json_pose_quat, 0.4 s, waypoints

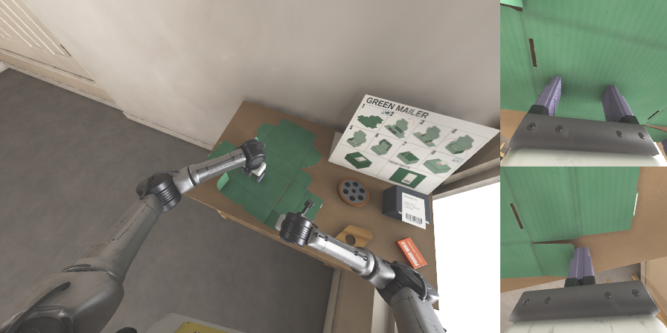R 333 -113 25, 17 -7 -98, -32 -95 1, 0. L 530 64 15, 0 0 -100, -40 -92 0, 69. Base. Head 12 63. Camera 222 12 692, 45 9 -89, 20 -98 0
{"right": {"position": [0.333, -0.113, 0.025], "rotation": [0.023, 0.982, -0.162, 0.090], "gripper": 0.000}, "left": {"position": [0.530, 0.064, 0.015], "rotation": [0.000, -0.979, 0.203, -0.001], "gripper": 0.069}, "base": [0.000, 0.000, 0.000], "head": [0.202, 1.098]}

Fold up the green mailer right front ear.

{"right": {"position": [0.345, -0.083, 0.064], "rotation": [0.028, 0.973, -0.158, 0.168]}, "left": {"position": [0.528, 0.064, 0.005], "rotation": [0.000, -0.979, 0.202, -0.001], "gripper": 0.070}, "head": [0.202, 1.097]}
